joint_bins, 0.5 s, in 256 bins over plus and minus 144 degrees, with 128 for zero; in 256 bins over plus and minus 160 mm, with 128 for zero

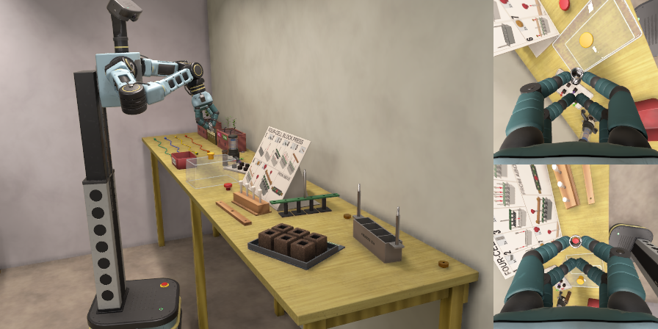R joints 29 68 -26 130 -116 98 40, 422 -294 318, 26 -5 -96, -96 -11 -25, 11, tips 19 -14 131, 19 14 131, -19 6 128, -19 -6 128. L joints 83 35 -97 120 -119 72 -110, 427 30 262, 31 -18 -93, -88 32 -35, 13, tips 18 15 131, 19 -13 130, -19 -8 129, -19 8 129. Torso joints 903. Base. Camera 397 -2231 622, 9 97 -24, 99 -10 -4

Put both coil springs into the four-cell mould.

128 128 128 128 128 128 128 0 128 128 128 128 128 128 128 128 128 128 128 128 128 128 128 128 128 128 128 0 128 128 128 128 128 128 128 128 128 128 128 128 128 142 34 128
